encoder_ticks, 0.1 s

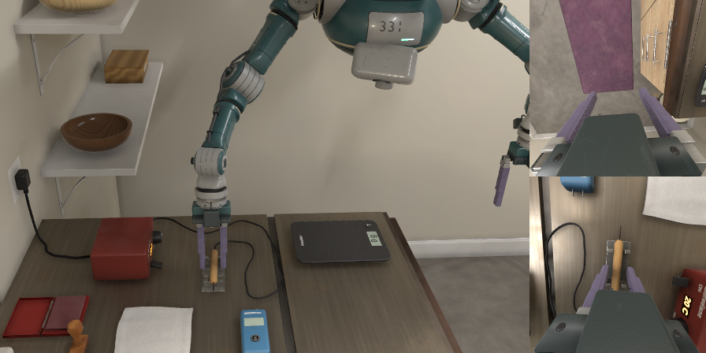R joints 25 38 -23 41 52 -54 -18, 352 -410 37, 21 0 -98, -1 -100 0, 34. L joints 31 53 -46 99 58 -87 34, 312 274 157, 0 0 -100, 0 -100 0, 80. Torso joints 816. Camera 1396 -388 818, -88 7 -48, 7 100 2
2335,2475,1791,2515,2641,1437,1843,34,2404,2651,1521,3180,2708,1056,2436,80,816

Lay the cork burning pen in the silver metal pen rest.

2331,2480,1792,2529,2640,1431,1851,36,2404,2651,1521,3180,2708,1056,2437,80,816
